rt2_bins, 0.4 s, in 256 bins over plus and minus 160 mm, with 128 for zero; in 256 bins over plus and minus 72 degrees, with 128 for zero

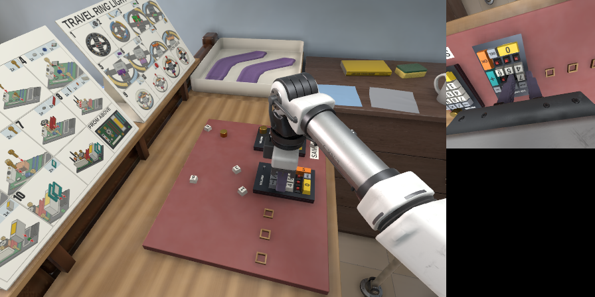R 612 62 929, -1 1 -100, -2 100 1, 24. Camera 606 467 1387, 25 -70 -67, -96 -29 -6

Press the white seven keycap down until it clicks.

0 128 140 131 128 128 128 199
